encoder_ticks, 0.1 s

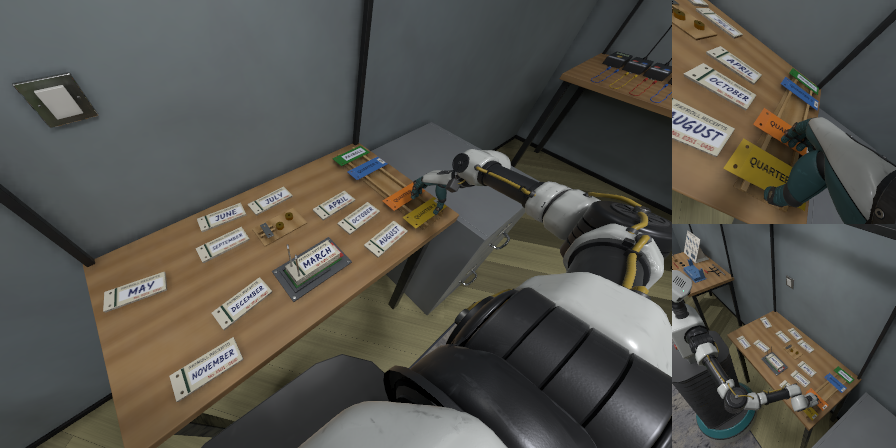R joints -10 74 77 96 -41 -25, 406 -614 60, -1 6 -100, 100 5 0, 71, tips 15 4 125, 21 90 126, 4 90 126, -12 91 122, -28 93 108. Torso joints 360. Base. Head -34 49. Camera 88 -41 659, 51 -37 -77, -56 -83 3
1939,2892,2926,3140,1579,1761,71,15,4,125,21,90,126,4,90,126,-12,91,122,-28,93,108,360,0,0,2048,1658,2601

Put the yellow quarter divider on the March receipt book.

1951,2885,2886,3187,1560,1690,67,15,7,125,21,90,125,4,90,126,-12,89,122,-28,91,109,360,0,0,2048,1659,2601
